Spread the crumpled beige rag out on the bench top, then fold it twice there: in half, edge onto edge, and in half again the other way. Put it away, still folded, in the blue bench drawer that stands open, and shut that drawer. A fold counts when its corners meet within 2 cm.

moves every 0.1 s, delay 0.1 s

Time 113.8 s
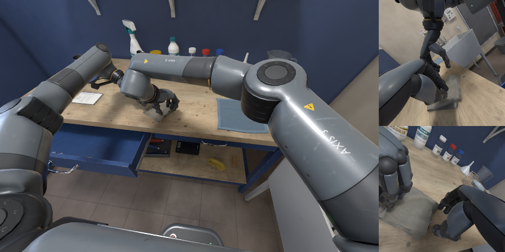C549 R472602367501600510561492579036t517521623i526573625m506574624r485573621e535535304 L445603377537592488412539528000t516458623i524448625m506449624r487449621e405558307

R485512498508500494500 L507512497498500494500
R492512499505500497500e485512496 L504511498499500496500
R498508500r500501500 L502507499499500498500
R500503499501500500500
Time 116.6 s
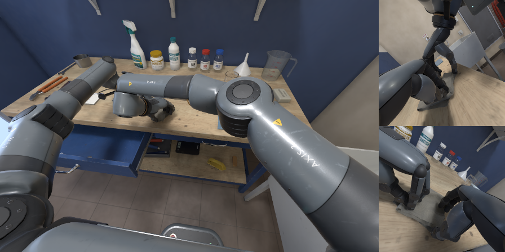C549 R467610367508598520560480577048t517515624i526579625m506580625r484580621e524542301 L448611376544589486416546527000t515456623i524449625m506449625r487453621e408564308

Rt500497500 L500502500
L500502501
L499502502
Rt499497500 L497502503
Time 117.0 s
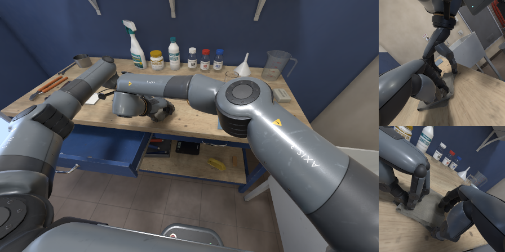C549 R467610367508598520560479577048t517515624i526579625m506580625r484580621e524542301 L448611376544589486416547527000t516456623i524449625m506449625r487453621e408564308

Rt499497500 L496502505
L496501506
Rt499496500 L496501506
L496502505
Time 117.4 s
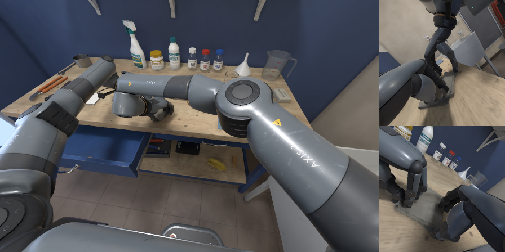C549 R467610367508598520560479577048t517514624i526579625m506580625r484580621e524542301 L446611378545588486416547527000t516456623i524448625m506449625r487453621e411563310

L496502504
L497501503
hold
hold
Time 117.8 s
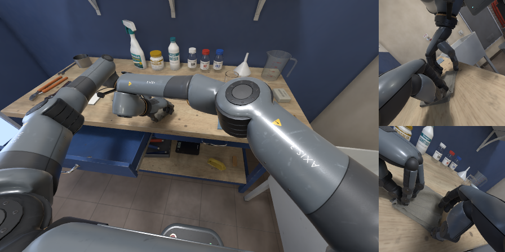C549 R467610367508598520560479577049t517514623i526579625m506580625r484580621e524542301 L445612379545588486416547527000t516456623i524448625m506449625r487453621e414562312

Rt499496500 L499501501
hold
hold
hold
R500495500 L500493501
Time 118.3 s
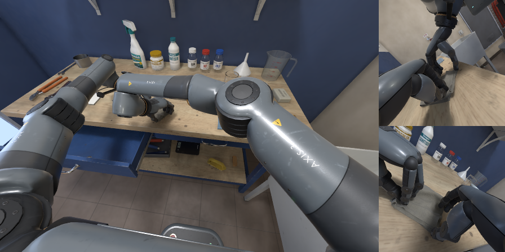C549 R467610367508598520560479577049t517514623i526579625m506580625r484580621e524542301 L445612379544588486416547527000t516456623i524448625m506449625r487453621e414562312

R502486500499500500500t498496501e506495503 L500485500500500501500
R510481503496500503500t499500500 L500480499502500504500
R518481505494500505500t500503500 L501481497503500508500
R520485505493500505500t501503500 L502485497503500508500
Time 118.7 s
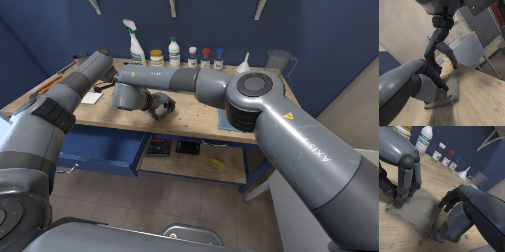C549 R470604367506599516560484578052t516511624i526579625m506580625r484580621e529539302 L445605379540591487414542528000t516456623i524449625m506449625r487453621e411560310

R516490504494500505500t501502500 L502491498502500506500
R508495503 L500497499501500504500t502493498i500505498m500503499r500496500
R502499501499500501500 L499499500
R499500500
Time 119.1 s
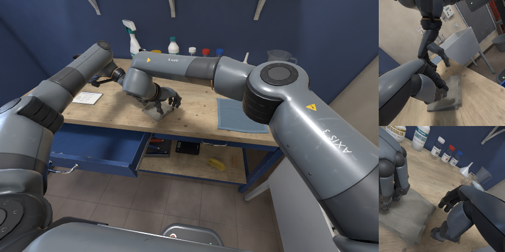C549 R474600368500600509561493579050t517513624i526579625m506580625r484580621e537536304 L445602378532594490410534529000t516457623i524448625m506449625r487451621e405558307

Lt502498499i500503498m500501499
L502500500t501499500i500502499
Lt501500499
L500500500t501498499
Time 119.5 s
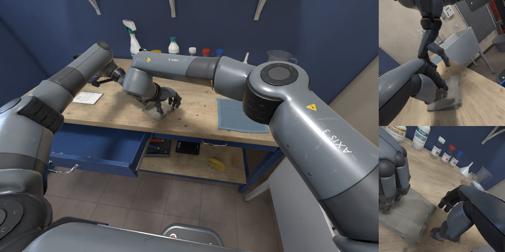C549 R474600368500600509561493579050t517513624i526579625m506580625r484580621e537536304 L445602378533594490411534529000t516458623i524447625m506448625r487449621e406558308

hold
R501500500
R509497499499498500500 L501499499500497500500t501499499i500502499r500499500
R520494498498496500500 L502499498500493501500t501501500i500500499m500499500r500498500
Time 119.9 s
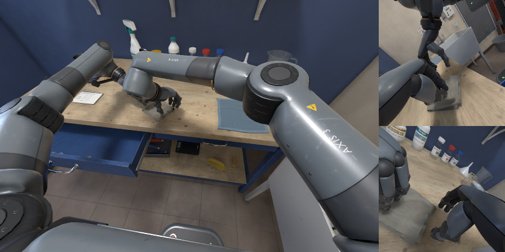C549 R475600368500600509561493579050t517513624i526579625m506580625r484580621e537536304 L445602378533594490410534528000t516458623i524448625m506449624r487449621e406558308

R532490496498493500500 L503498497501489503500t500507500i501494500m500494500r499493500
R541487494497491500500 L504497497501486504500t500504501i500496500m500497500r500497500e476493480
R547484494496490499500 L505497496501484505500t500508500i501492500m500493500r499493500e476488480
R549484494496489499500 L505498496501483505500t500503500i500498500m500497500r500498500e477489478
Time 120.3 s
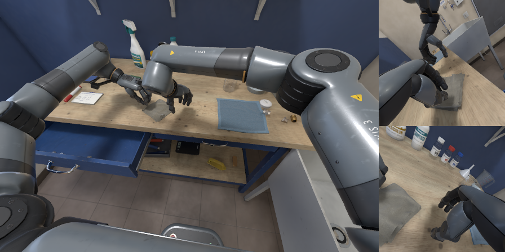C549 R490596366499600505551496586050t517513624i526579625m506580625r484580621e554532306 L446601377529596496405529512002t516463623i524444625m506445624r487444621e398557301

R548486494496489499500 L505498496500483504500t501507500i501493500m500493500r499493500
R545486494497490499500 L505497496500483504500t501502500i500499500m500497500r500498500
R542488493498491500500 L506498496500483504500t501506500i501494500m500493500r499493500
R540490492498491500500 L507499495500483503500t500501500i500499500m500498500r500498500
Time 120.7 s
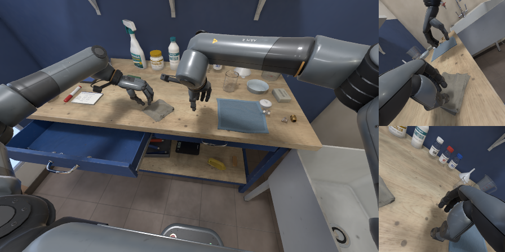C549 R510590364500600501537499593050t517513624i526579625m506580625r484580621e577527301 L448600376522597503403522487013t517468623i525438625m506439624r486439621e389552293

R539491492499492499500 L508500495499483503500t500506500i501494500m500494500r499493500
R538491492499492500500 L508500496499483503500t500502500i500498500m500499500r500498500
R538491492499492500500 L508499496499483503500t500507500i501493500m500493500r499494500
R538491492500492500500 L508500495499483503500t500502500i500499500m500498500r500499500
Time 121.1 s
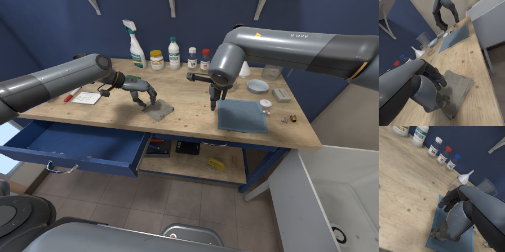C549 R527586360500600500525500597050t517513624i526579625m506580625r484580621e595524292 L451600374516599506409517463022t517472623i525434625m506434624r486433621e385547286

R534492493500493500500 L509500496499483503500t500506500i501494500m500494500r500495500
R528494494500495500500 L509501497498482503500t500502500i500499500m500499500r500499500
R522496494500497500500 L509502498498482502500t500505500i500495500m500496500r500495500
R518497495499498500500 L508503499498483502500t500502500i500499500m500499500r500498500
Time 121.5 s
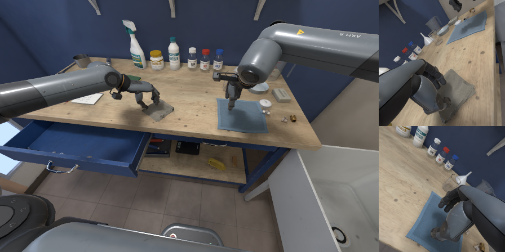C549 R540583357500600500516500599050t517513624i526579625m506580625r484580621e607524280 L455601373510599507421512440031t517477623i526429625m506430624r485430621e383542283

R515497496 L508503499498483502500t500503500i500497500m500497500r500497500e500497500
R512498496 L509503500498483502500i500499500
R511498496 L509503500498482501500t500502500i500498500m500498500r500498500
R510498496 L509505500498482501500
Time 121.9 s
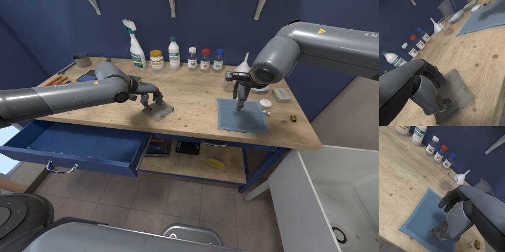C549 R547581355500600500514500599050t517513624i526579625m506580625r484580621e612524274 L459602373505600506438508422036t517480623i526427625m506427624r485427621e383541284

R510499496 L508505500499483501500i500498500m500499500
R509499496 L508503500499485501500i500499500m500499500r500499500
R507499497 L506502500499488501500t500501501
R504499498500499500500 L504501500499491501500
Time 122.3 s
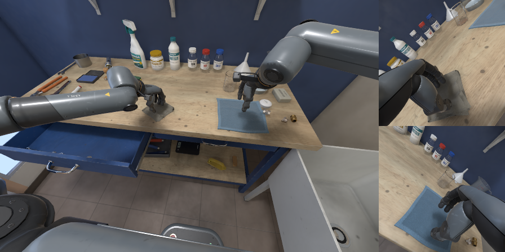C549 R551581353500600500514500599050t517513624i526579625m506580625r484580621e614524270 L462604373502600504459505409039t517480623i526425625m506426624r485425621e385545287

R502499499 L502501500499495500500
hold
R500500500
hold
hold
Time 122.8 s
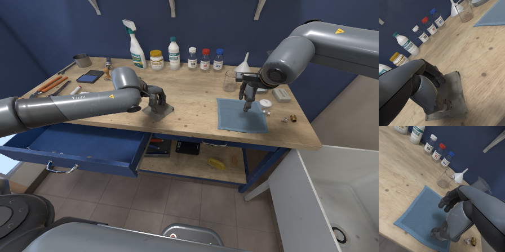C549 R552581353500600500513500599050t517513624i526579625m506580625r484580621e615524269 L463604373502600503465504407040t517481624i526425625m506425624r485425621e386547288

L500503500
L500508500
L500511499
L499512499
L500511500
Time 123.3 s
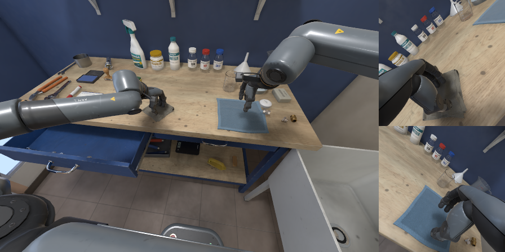C549 R552581353500600500513500599050t517513624i526579625m506580625r484580621e615524269 L463607372502600503465504407040t517481624i526425625m506425624r485425621e386548288

L500511500
L500509500
L500506500
L500507499
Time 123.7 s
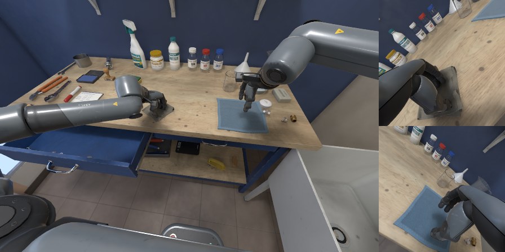C549 R552581353500600500513500599050t517513624i526579625m506580625r484580621e615524269 L463611373502600503464504407040t516481624i526425625m506425624r485425621e386550289

L500506500t501498500i500501500m500501500r500501500
L499505499t501496500r501506500
Lt501491499i500504500m500502500
L499505498t502486497i499507499m500503499
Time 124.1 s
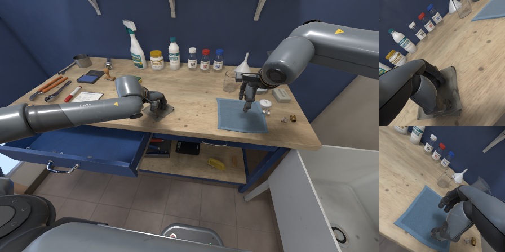C549 R552581353500600500513500599050t517513624i526579625m506580625r484580621e615524270 L463611373502600503464504407038t516480624i526426625m506426624r485426621e386550289

L499505497t502486497i499507499m500504499r500503500
L499504498t502489498i500506499m500504499r500503500
L499503498t501494499i500504499m500503500
L498503498t500496500i500504500m500503500r500503500
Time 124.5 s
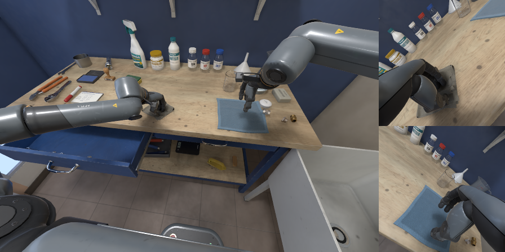C549 R552581353500600500513500599050t517513624i526579625m506580625r484580621e615524269 L463611371502600503464504407020t518467621i525433624m506430624r486432621e386550288

L498504497t500496500i500503500m500503500
Li500503500m500503500r500503500
L499504498t500497500i500503499m500504500r500503500
L499505498t500497499i500504499r500503500
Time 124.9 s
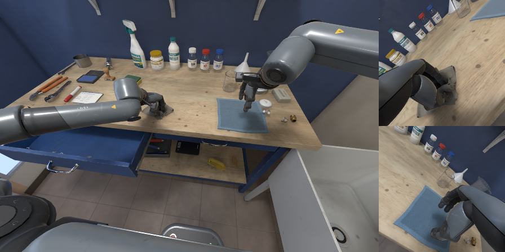C549 R552581353500600500513500599050t517513624i526579625m506580625r484580621e615524270 L462612371502600504464504407012t518463621i525436624m506433624r486435621e385550288

L498505498m500503500r500503500
Lt500497500i500503500m500503500
L499505499r500502500
hold
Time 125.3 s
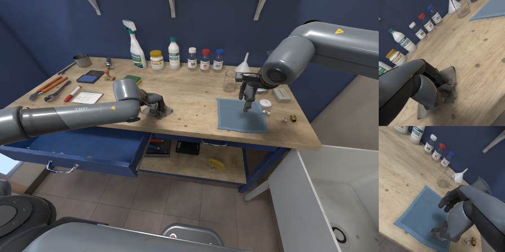C549 R552581353500600500513500599050t517513624i526579625m506580625r484580621e615524270 L462612370502600504464505407005t517460620i525439623m506436624r486439621e384550287

Lt501497500i500503500m500503500r500502500
Lt501497499i500504499r500502500
Lr500503500
Lt501496499i500505499m500503499
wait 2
Lr500501500
Lm500502500
hold
Lt501495499
